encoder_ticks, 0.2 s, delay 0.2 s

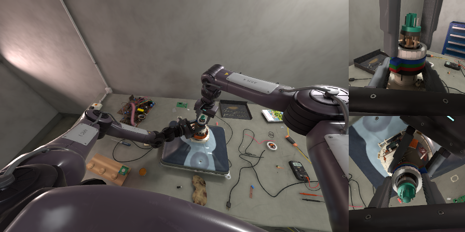R joints 95 6 -107 61 -77 12 164, 570 -28 386, 0 0 -100, 30 95 0, 47. L joints 59 32 -117 80 44 6 -109, 569 -27 345, 59 -80 -3, -80 -60 1, 49. Torso joints 868. Base. Head 15 50. Camera 132 21 914, 62 17 -77, 26 -97 0
3124,2111,830,2746,1170,2183,3916,47,2723,2410,714,2957,2543,2115,811,49,868,0,0,2048,2219,2617

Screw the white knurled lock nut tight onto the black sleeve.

3124,2109,828,2744,1169,2185,3909,58,2723,2410,715,2957,2544,2114,811,41,868,0,0,2048,2219,2617
